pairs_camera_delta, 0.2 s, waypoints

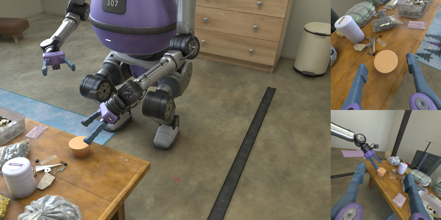R -426 -164 1245, 43 54 -73, -90 22 -37, 95. L -279 76 1105, -75 65 14, -29 -51 81, 96. Camera 753, 2 -84 -54

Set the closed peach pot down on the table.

R: position x=+0 y=+0 z=+0 | L: position x=+31 y=-38 z=+1 rotation rx=+0.0 ry=+1.7 rz=+1.1
